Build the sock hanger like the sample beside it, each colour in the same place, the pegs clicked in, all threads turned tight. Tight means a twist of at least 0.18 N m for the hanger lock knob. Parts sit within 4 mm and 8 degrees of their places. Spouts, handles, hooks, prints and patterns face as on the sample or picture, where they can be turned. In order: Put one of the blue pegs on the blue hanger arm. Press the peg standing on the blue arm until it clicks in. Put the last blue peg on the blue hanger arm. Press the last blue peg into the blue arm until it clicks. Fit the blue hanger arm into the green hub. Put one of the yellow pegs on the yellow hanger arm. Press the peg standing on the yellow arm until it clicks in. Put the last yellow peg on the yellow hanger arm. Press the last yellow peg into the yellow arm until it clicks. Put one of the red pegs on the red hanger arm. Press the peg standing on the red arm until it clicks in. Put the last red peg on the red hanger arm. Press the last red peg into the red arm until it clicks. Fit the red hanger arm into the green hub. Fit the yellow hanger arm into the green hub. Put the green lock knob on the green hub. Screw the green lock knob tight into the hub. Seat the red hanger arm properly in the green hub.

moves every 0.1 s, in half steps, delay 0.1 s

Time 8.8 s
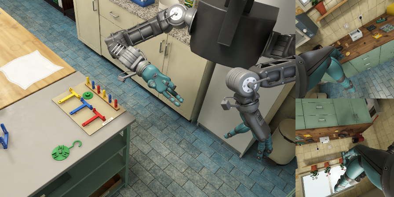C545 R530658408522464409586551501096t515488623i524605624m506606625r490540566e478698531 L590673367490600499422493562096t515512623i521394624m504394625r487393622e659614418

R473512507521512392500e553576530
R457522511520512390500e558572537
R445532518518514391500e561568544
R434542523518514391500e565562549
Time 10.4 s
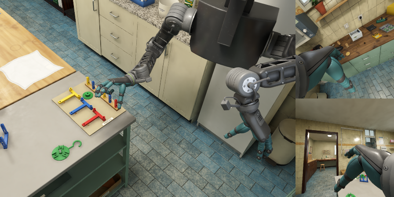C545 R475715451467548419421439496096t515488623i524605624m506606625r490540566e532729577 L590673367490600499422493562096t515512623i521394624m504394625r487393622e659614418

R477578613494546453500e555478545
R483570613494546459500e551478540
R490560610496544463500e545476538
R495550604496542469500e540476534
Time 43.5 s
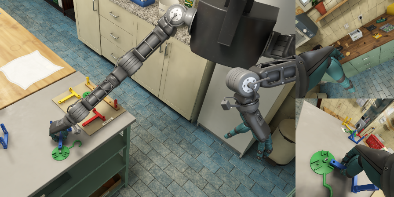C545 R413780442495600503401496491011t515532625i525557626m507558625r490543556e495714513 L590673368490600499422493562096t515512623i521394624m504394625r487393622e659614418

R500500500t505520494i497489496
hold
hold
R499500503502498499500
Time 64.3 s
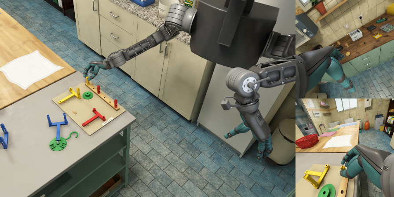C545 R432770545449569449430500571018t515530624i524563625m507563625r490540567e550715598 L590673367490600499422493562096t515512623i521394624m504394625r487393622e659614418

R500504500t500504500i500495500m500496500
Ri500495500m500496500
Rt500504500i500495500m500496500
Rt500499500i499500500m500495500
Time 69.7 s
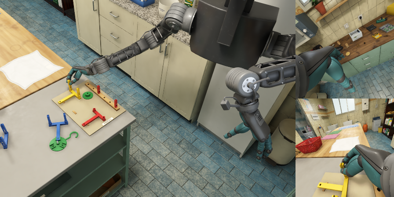C545 R409767531443567453434497575004t515536624i524555626m505556625r490543556e528722585 L590673368490600499422493562096t515512623i521394624m504394625r487393622e659614418

R502504499t500511496i498493497m500495498
R500500500t499500500i499500500m499500500
R500500500t500498500i499503500m500502500
R499496498t500496500i500505500m500504500e493496505
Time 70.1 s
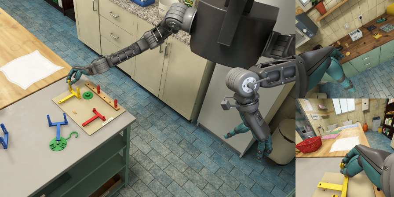C545 R409767531444568453434497575007t515534624i524555626m505556625r490543556e527722585 L590673367490600499422493562096t515512623i521394624m504394625r487393622e659614418

R493486492507500501500t500490500i500514500m500511500r500499502e484494502
R484474483514500503500t500490500i500512499m500512500r500499505
R476472467520500503500t500495500i500508499m501507500r500499505
R471480456524502501500r500499506
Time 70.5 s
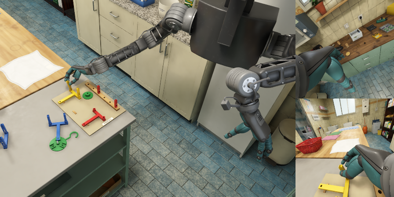C545 R407764529443570458435492575028t515525624i524568625m505567625r490542559e522722583 L590673368490600499422493562096t515512623i521394624m504394625r487393622e659614418

R474488457522502502500r500499505e453502463
R479496465516502502500r500499504
R488504481509500501500
R497510493
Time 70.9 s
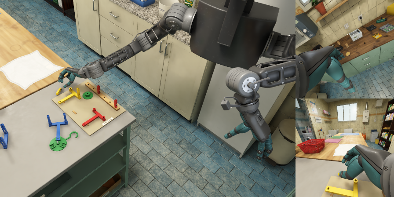C545 R402762521441575468436481574028t515526624i524568625m506568625r490541565e515722578 L590673367490600499422493562096t515512623i521394624m504394625r487393622e659614418

R503514501r500500501
R505518502
R507520501
R509520501
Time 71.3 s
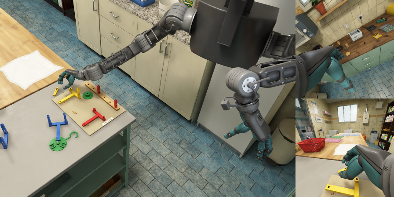C545 R402765521441575469435480574028t515526624i524568625m506568625r490541566e515723576 L590673368490600499422493562096t515512623i521394624m504394625r487393622e659614418

R507520501
R505518502
R503510501
hold
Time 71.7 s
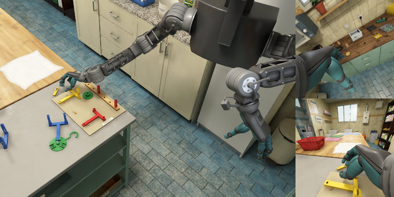C545 R403769521441575469435480574028t515526624i524568625m506568625r490541566e517724576 L590673367490600499422493562096t515512623i521394624m504394625r487393622e659614418

hold
R500482500e494492507
R500458500e493488514
R496432502e490484519
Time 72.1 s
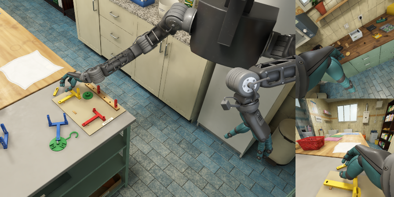C545 R403768521442575469435480574028t515526624i524568625m506568625r490541566e516724576 L590673367490600499422493562096t515512623i521394624m504394625r487393622e659614418

R498414501e489482520
R497404499e486480519
R497402499e484480515
R498402501500502500500e481480512
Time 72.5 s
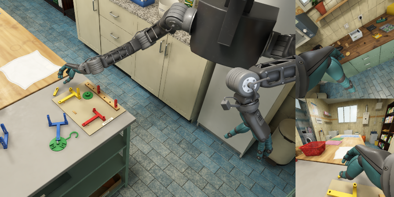C545 R403751521441575469435480574028t515526624i524568625m506568625r490541566e514720580 L590673367490600499422493562096t515512623i521394624m504394625r487393622e659614418

R500402500e480480510
R499406498500500500500e479482506
R499410498e477482503
R498428501e481486501
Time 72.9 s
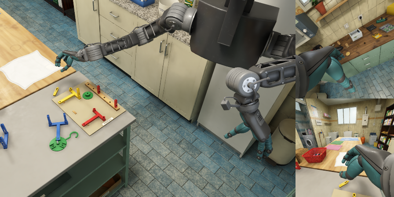C545 R403730521441575470436479574028t515526624i524568625m506568625r490541566e510716583 L590673367490600499422493562096t515512623i521394624m504394625r487393622e659614418

R498450501e485490500
R500476500
hold
hold
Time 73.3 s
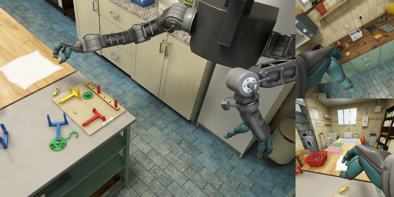C545 R403718521441575470436479574028t515526624i524568625m506568625r490541566e507714583 L590673367490600499422493562096t515512623i521394624m504394625r487393622e659614418

hold
Rt500499500i499501501
Rt500491502i499511503m499492496
Rt500478502i496524502m499479478
Rt500468500i494531499m499477462
Rt501471497i493526496m502487460
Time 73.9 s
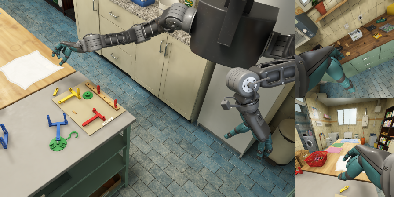C545 R403718521441575470436479574042t515512627i522585628m504552611r490541566e507714583 L590673367490600499422493562096t515512623i521394624m504394625r487393622e659614418

Rm501496472
hold
Rt500497499m500499494
hold
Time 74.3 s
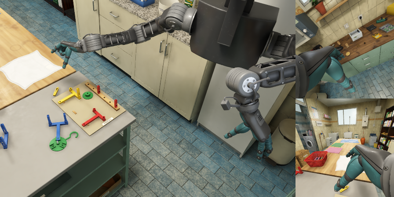C545 R403718521441575470436479574071t516488623i516605624m506544576r490541566e507714583 L590673367490600499422493562096t515512623i521394624m504394625r487393622e659614418

R500502500m500500499 L500504500
R500512500e500512500 L500512500e500514500
R500526500e500526500 L500526500e500528500
R500538500e500538500 L500538500e500538500
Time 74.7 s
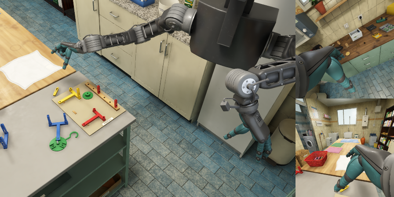C545 R403720521441575470436479574072t515488623i516605624m506544574r490541566e507715583 L590675367490600499422493562096t515512623i521394624m504394625r487393622e659615418

R500546500e502542499 L500546500e501544497
R500550500e502544499 L500550500e501546497
R500550500e502544499 L500548500e502544499
R500544500e500542500 L500544500e500542500
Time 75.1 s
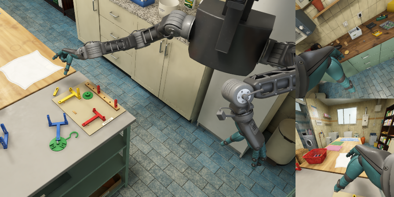C545 R403732521441575470436479574072t515488623i516605624m506544574r490541566e508726583 L590687368490600499422493562096t515512623i521394624m504394625r487393622e659627417

R500542500e500542500 L500540500e500542500
R500540500e500542500 L500540500e500542500
R500542500e500542500 L500540500e500540500
R500540500e500540500 L500540500e500540500
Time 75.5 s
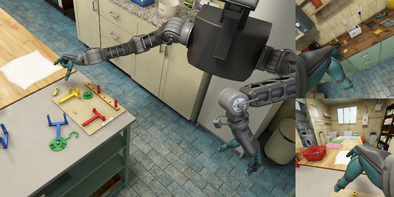C545 R403740521441575470436479574072t515488623i516605624m506544574r490541566e508732583 L590695368490600499422493562096t515512623i521394624m504394625r487393622e659634417

R500540500e500540500 L500538500e500540500
R500540500e500540500 L500540500e500540500
R500538500e500540500 L500540500e500540500
R500540500e500540500 L500540500e500540500
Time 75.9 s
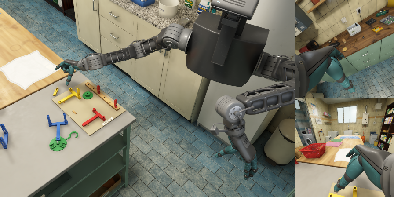C545 R403748521441575470436479574072t515488623i516605624m506544574r490541566e508741583 L590703368490600499422493562096t515512623i521394624m504394625r487393622e659642417

R500538500e498540501 L500538500e501540502
R500530500e496540500 L500530500e500538504
R500516500e496526500 L500516500e499524503
hold
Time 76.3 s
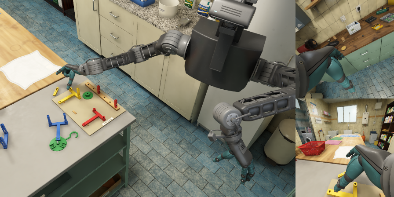C545 R403756521441575470436479574072t515488623i516605624m506544574r490541566e507750583 L590711368490600499422493562096t515512623i521394624m504394625r487393622e659651418

hold
hold
hold
hold
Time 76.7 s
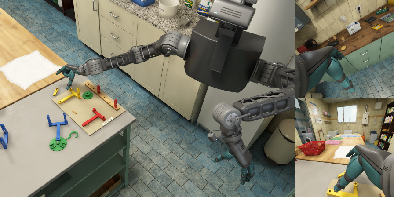C545 R403756521441575470436479574072t515488623i516605624m506544574r490541566e507751583 L590711368490600499422493562096t515512623i521394624m504394625r487393622e659652418

R497494499502498495500t499515501i499490501
R494488500506498489500t499517501i499489501
R487492501513496480500t500515501i500487501
R484502502517492474500t500512500i500487500
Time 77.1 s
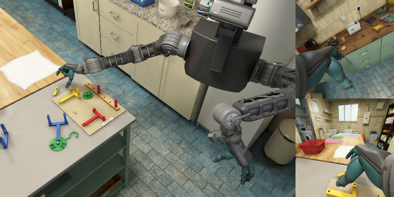C545 R403754521446579472434480572053t515502624i515595625m506544574r490541566e505750582 L590711368490600499422493562096t515512623i521394624m504394625r487393622e659652418

R481508501521492472500t500514500i500487500e457462494
R484512502521492472500t500513500i500488500e456460492
R483514500522490474500t500511500i500488500e457460489
R483514500522490474500t500509500i500488500
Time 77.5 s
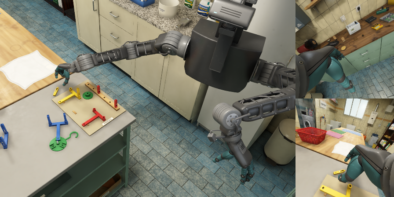C545 R399757522465592483426484565031t515516624i515580625m506544574r490541566e496742581 L590711368490600499422493562096t515512623i521394624m504394625r487393622e659652418

R483514500524490475500t500501500i500496500
R483514500524490475500t501504499i501494499m500500499r500500499
R485514500524490475500t501502500i500496500m501500500r500499500
R485514500525490477500t500504500m500500501
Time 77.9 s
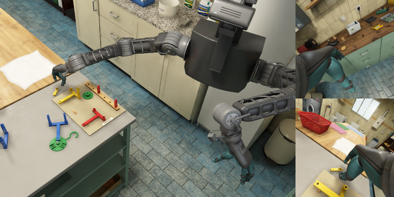C545 R396761523483599498419487557021t515522624i516571625m506544574r490541566e487734577 L590711368490600499422493562096t515512623i521394624m504394625r487393622e659652418

R485514500526490479500t500502500i500499500m500500501
R484516498526490479500t500511498i501489498m500500498r500501498e463444472
R484516498526488479500t500504499i500495499m500500499r500501500
R482514499527488481500t501511497i501489497m500500497r500501498
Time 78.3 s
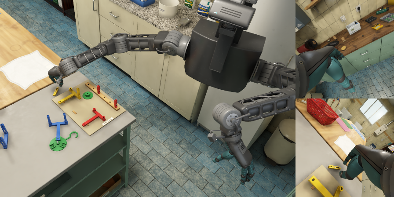C545 R393765524501598520412491547008t515530623i516562624m506543573r490540565e477720570 L590711368490600499422493562096t515512623i521394624m504394625r487393622e659652418

R485516500527488482500t500495501i499506501m500500501r500500501
R485518500529488482500
R488522498529488482500
R489520494529488482500
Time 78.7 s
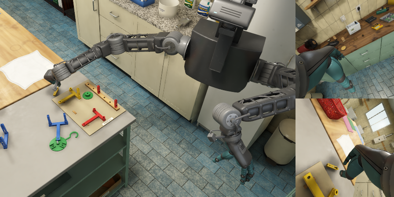C545 R390768525510592538408494539013t515527624i515567625m507543574r490541566e474719562 L590711368490600499422493562096t515512623i521394624m504394625r487393622e659652418

R488520496530486484500
R488518496529486486500
R488520498530486488500
R488520498532486487500
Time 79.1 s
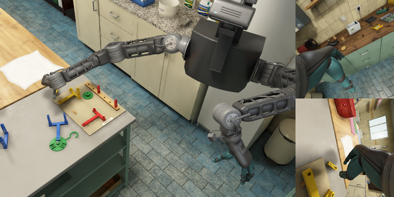C545 R388771525516580559404497529016t515525624i515568625m507543574r490541566e473724550 L590711368490600499422493562096t515512623i521394624m504394625r487393622e659652418

R488518498530488488500
R490514497524490490500
R493508499513492495500
R498504501
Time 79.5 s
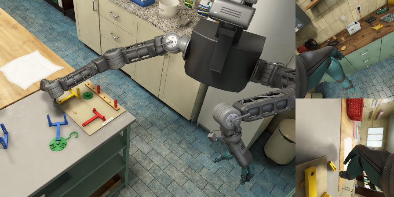C545 R385774526516565574402501521016t515525624i515568625m507543574r490541566e473727539 L590711367490600499422493562096t515512623i521394624m504394625r487393622e659652418

R501500502501500502500
R500500500
R499500498500500500500
hold
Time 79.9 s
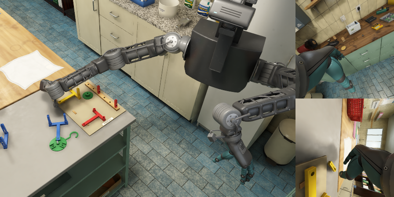C545 R385775526515564575402500520016t515525624i515568625m507543574r490541566e474727538 L590711368490600499422493562096t515512623i521394624m504394625r487393622e659652418

R500502500
R500514500
R502528499
R502542499500498500500
R502546499t500505500i500496500
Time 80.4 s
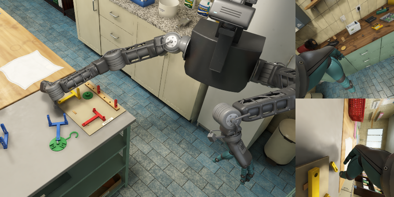C545 R385778526515564575402500520016t515525624i515568625m507543574r490541566e474728537 L590711368490600499422493562096t515512623i521394624m504394625r487393622e659652418

R500540500
R500526500t500505500
R499512498t500504500i500496500
Rt500503500i500496500
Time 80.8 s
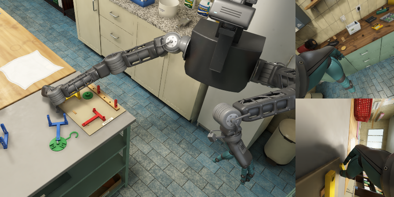C545 R385786526515564575402500519009t515530624i515565625m507543574r490541566e475731534 L590711368490600499422493562096t515512623i521394624m504394625r487393622e659652418

Rt500504500
Rt500504500i501495500
Rt500504500i501494500
Rt500504500i501494500
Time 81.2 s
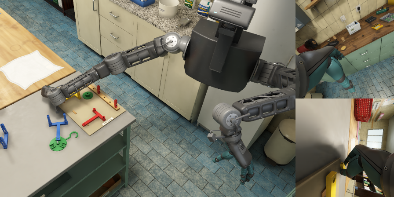C545 R385786526515564575402500519004t515534624i515562626m507543574r490541566e475731533 L590711368490600499422493562096t515512623i521394624m504394625r487393622e659652418

Rt500501500i501496499
Rt500504499i501493498
R503502501t501508497i502489496m500500497r500500497
R503490501t501511496i502487495
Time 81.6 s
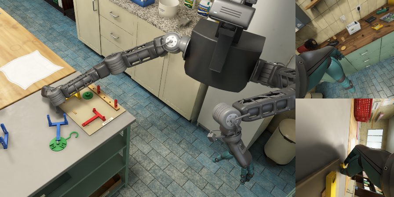C545 R385786525515564575402500519002t515535625i515561626m507543574r490541566e475731534 L590711368490600499422493562096t515512623i521394624m504394625r487393622e659652418

R503478501497498499500m500500497r500500497
R505470507487492501500t501509498i501492498m500500497r500500497
R508472510477486503500t501506498i501495499m500500497
R512474514471484503500m500500497r500500497
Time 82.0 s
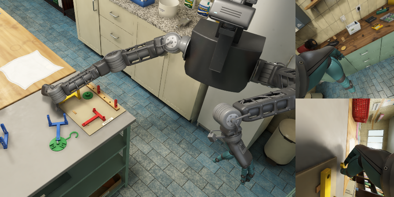C545 R386781526511569572401500515001t515535624i516560626m507544570r490541562e474728547 L590711367490600499422493562096t515512623i521394624m504394625r487393622e659652418

R513478512468482502500t501507498i501492498m500500497r500501497e496436607
R513478510468480500500t501508498i501491497m500500497e491398594
R511480506468478500500t501509498i502490497m500500497r500501498e491358573
R512480502467480498500t501511497i502489497m500500497r500501498e493328535 Le500500500
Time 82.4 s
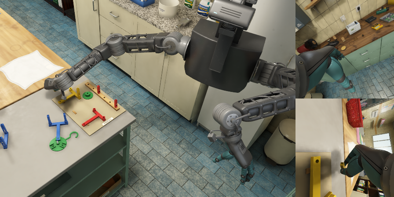C545 R389778527502581558400501502002t515535624i516559626m507544567r490541559e474716563 L590711368490600499422493562096t515512623i521394624m504394625r487393622e659652418

R513484499468482496500t501513496i502489496e500334504
R512484504467482494500t501512496i501488496m500501498r500501498e509366496
R515486509467482494500e519398503
R514486514469482493500
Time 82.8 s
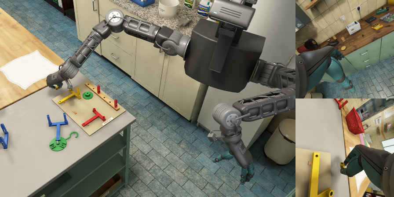C545 R392776527498592538401503487001t515536624i516559626m507544564r490542556e473683567 L590711367490600499422493562096t515512623i521394624m504394625r487393622e659652418

R513486512468480491500t501510497i502489497
R515486509468480489500t501509497i501490497
R516488508469480487500t501508497i501491497
R515490509471480488500t501507498i501492498
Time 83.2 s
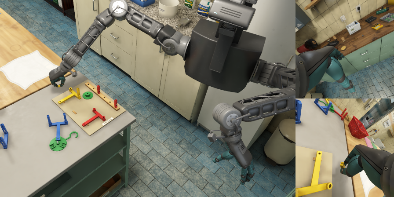C545 R396773529500599515404504473002t515536624i516560626m507545563r490543556e478670570 L590711368490600499422493562096t515512623i521394624m504394625r487393622e659652418

R512488508471482488500t501506498i501494498r500500501
R513490506472482485500i501495498m500500502r500499502
R515492505472480483500r500499503
R514492503472480483500m500499503e514550544
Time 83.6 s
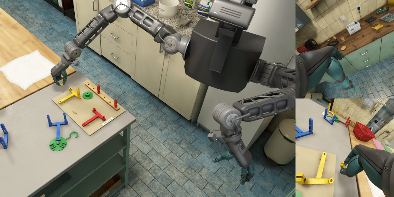C545 R398770530508600495409505460002t515535624i516560626m507545563r490543556e483673580 L590711368490600499422493562096t515512623i521394624m504394625r487393622e659652418

R514490503472480483500t501505499
R512488504473480481500i501493498
R512488504473480481500e501548513
R513488506475480480500r500500501e495548504
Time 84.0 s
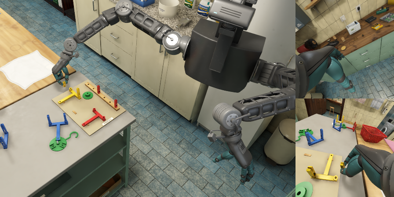C545 R402768531522595477416507446002t516535624i516560626m507544566r490542559e485683588 L590711368490600499422493562096t515512623i521394624m504394625r487393622e659652418

R513490506476480477500i500494499e488548492
R511492506476482477500e482546483
R512494504478482477500e478538472
R510498504481484480500e478532466 Le499502498
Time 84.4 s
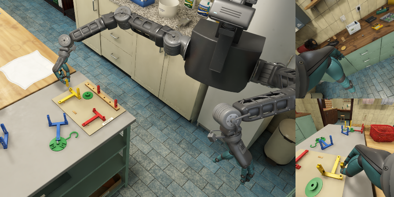C545 R405766532541584465426508433002t516535624i515560626m507544566r490542559e483694587 L590711368490600499422493562096t515512623i521394624m504394625r487393622e659652418

R508504503485488484500e481530469
R505506502491492489500
R503506501497496493500
R500500500
